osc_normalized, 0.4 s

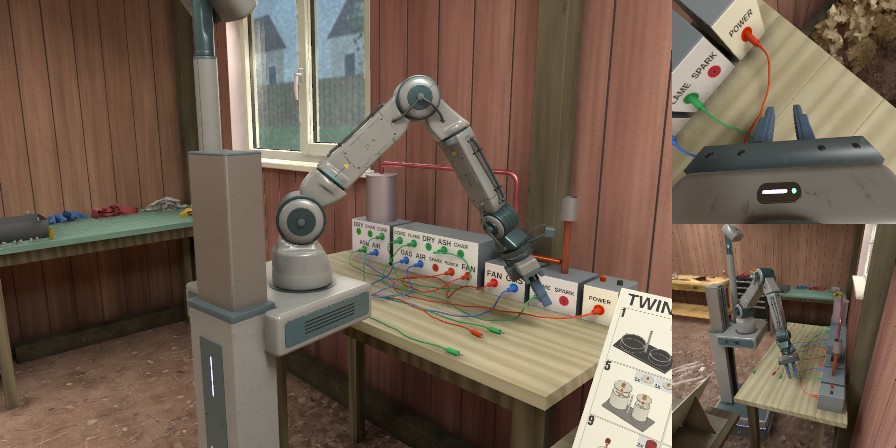R 463 -426 88, 31 -40 -86, -79 -62 1, 26. Base. Camera -765 -890 522, 71 67 -19, 68 -73 -2

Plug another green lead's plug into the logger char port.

[-0.151, 0.207, -0.013, -0.003, 0.004, -0.419, 0.53, 0.000, 0.000, 0.000]
